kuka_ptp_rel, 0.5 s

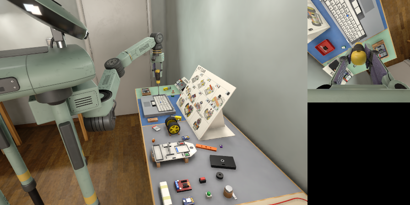R joints -64 109 79 53 81 110 148, 735 366 190, 0 0 -100, -63 78 0, 31. Torso joints 615. Base. Camera 125 -665 555, 43 79 -44, 86 -50 -5

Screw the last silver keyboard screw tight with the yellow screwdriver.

PTP_REL {A1 0.67, A2 1.04, A3 0.54, A4 -1.38, A5 -0.77, A6 0.53, A7 -16.77}
GRIP(21.5)
